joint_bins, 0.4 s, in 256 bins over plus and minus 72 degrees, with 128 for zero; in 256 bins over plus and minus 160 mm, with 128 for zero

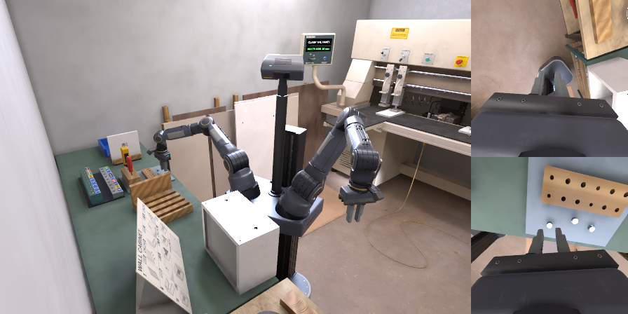R joints 116 54 73 63 -62 77 -53, 111 -754 75, 0 0 -100, -6 -100 0, 24. L joints -8 -14 -34 98 -26 85 19, 262 458 322, 0 1 -100, 70 -71 0, 20. Torso joints 577. Base. Camera 1149 618 946, -72 -54 -43, -60 80 -1

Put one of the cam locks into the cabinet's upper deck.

127 130 126 129 127 126 129 55 128 128 128 128 128 128 128 46 128 128 128 128
